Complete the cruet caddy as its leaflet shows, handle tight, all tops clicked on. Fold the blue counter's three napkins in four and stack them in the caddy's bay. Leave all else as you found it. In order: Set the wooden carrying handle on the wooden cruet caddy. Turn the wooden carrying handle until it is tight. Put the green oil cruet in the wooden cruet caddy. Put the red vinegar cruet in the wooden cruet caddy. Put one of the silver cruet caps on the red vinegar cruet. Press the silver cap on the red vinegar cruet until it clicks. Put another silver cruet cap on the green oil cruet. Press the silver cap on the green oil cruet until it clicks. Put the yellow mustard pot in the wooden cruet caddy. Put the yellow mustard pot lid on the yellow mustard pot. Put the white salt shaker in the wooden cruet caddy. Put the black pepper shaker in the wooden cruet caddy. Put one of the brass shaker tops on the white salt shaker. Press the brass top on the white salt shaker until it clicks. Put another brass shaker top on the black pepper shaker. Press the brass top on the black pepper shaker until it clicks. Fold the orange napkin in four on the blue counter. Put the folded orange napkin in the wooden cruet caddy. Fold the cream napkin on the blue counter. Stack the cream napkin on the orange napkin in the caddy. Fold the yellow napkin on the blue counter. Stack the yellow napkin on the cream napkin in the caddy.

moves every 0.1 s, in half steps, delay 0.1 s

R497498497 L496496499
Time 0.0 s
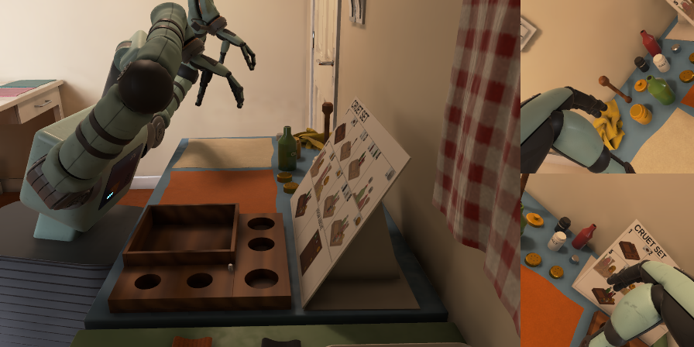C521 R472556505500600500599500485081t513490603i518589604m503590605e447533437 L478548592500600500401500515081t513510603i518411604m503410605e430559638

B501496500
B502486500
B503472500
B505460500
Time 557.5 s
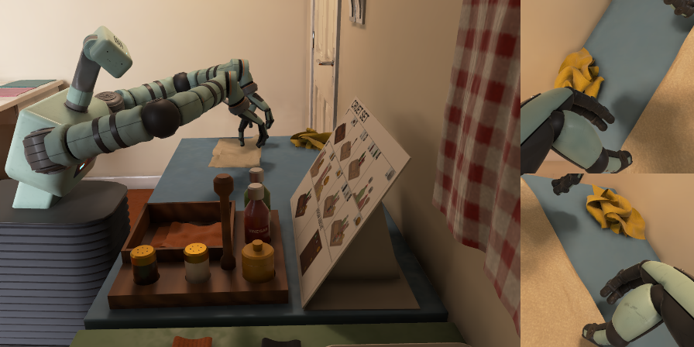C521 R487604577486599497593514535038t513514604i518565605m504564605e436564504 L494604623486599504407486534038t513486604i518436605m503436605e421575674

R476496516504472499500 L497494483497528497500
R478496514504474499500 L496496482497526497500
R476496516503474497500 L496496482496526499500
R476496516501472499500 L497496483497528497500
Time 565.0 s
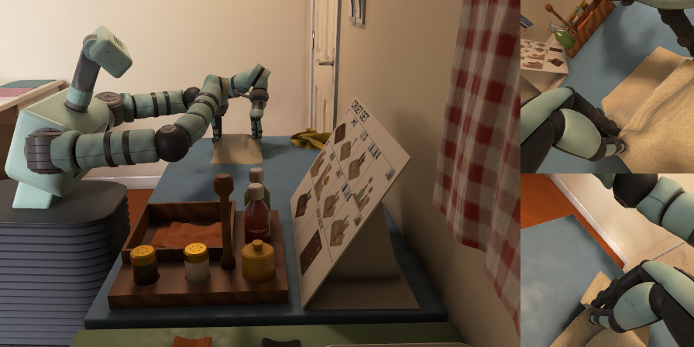C521 R460603601500600500498500600000t513531605i520542605m505543607e439580512 L492603601500600500499500600000t513472605i518460605m502460606e434584655

R489448494 L491450494
R487448493500502500500 L489448494
R487448493 L486446495
R484446493 L486446495
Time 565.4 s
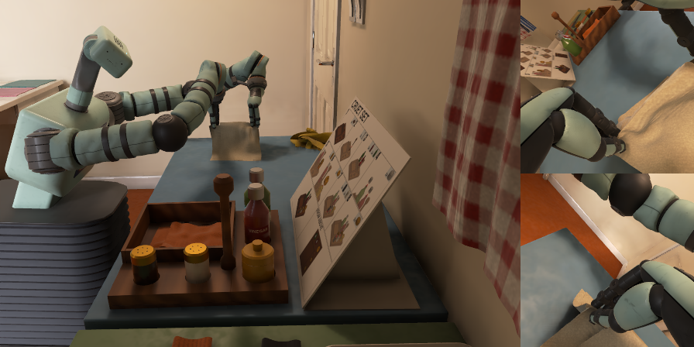C521 R458592600500600500499500600000t513531605i520542605m505543607e438573512 L490592600500600500499500600000t513472605i517460605m502460606e434577654

R483446492 L483448492
R479450490500502500500 L480450492
R472456489 L474454489
R466460486 L467460488e493478504
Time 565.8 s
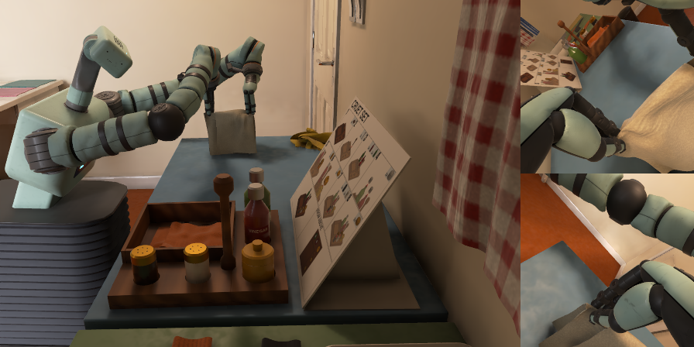C521 R454582598500600500500500600000t513530605i520542605m505543607e437566511 L486582598500600500499500600000t513472605i517460605m502460606e433572653

R460468486 L460470486
R456476485 L456478485500502500500
R457484484 L457484486
R463488486 L462488488
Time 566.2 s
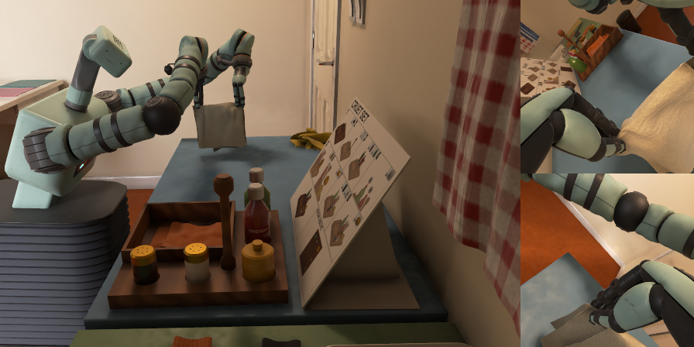C521 R445577595500600500500500600000t513530605i520542605m505543607e436562506 L477577595500600500499500600000t513472605i517460605m502460606e430569657

R470492490 L472492489
R479494493 L480494492
R489494494 L489496497
R494496497
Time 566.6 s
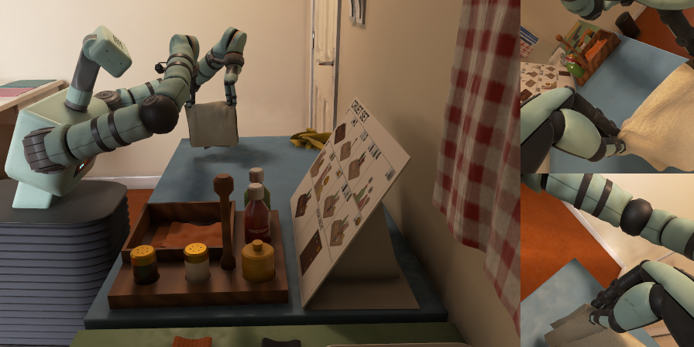C521 R441576594500600500500500600000t513530605i520542605m505543607e435561504 L473576594500600500499500600000t513472605i517460605m502460606e430568659

hold
hold
hold
hold
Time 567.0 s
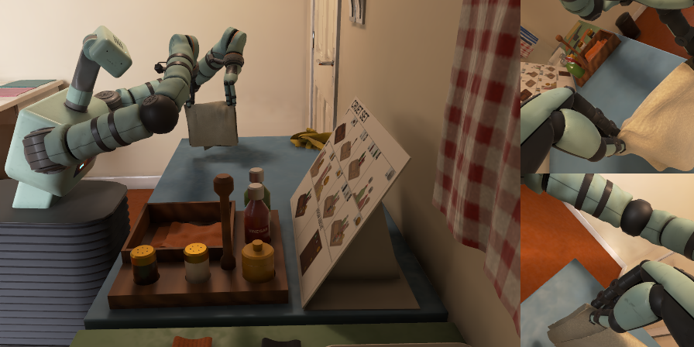C521 R441576594500600500500500600000t513530605i520542605m505543607e435561504 L473576594500600500499500600000t513472605i517460605m502460606e429569659

hold
hold
hold
hold
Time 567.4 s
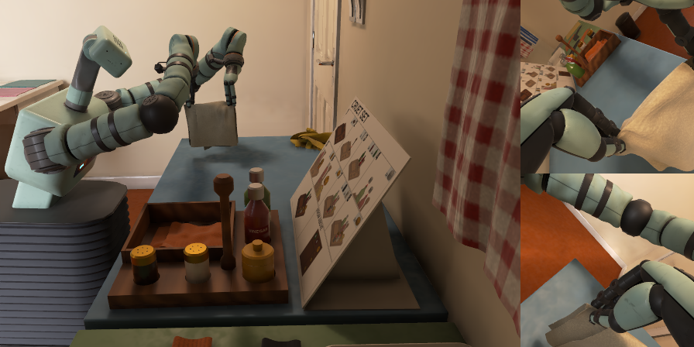C521 R441576594500600500500500600000t513530605i520542605m505543607e435561504 L473576594500600500499500600000t513472605i517460605m502460606e429569659

hold
hold
hold
hold
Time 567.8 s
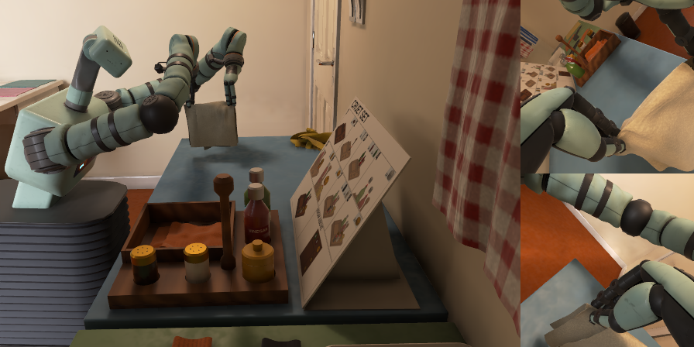C521 R441576594500600500500500600000t513530605i520542605m505543607e435561504 L473576594500600500499500600000t513472605i517460605m502460606e429569659

hold
hold
hold
B500499500
B500493500
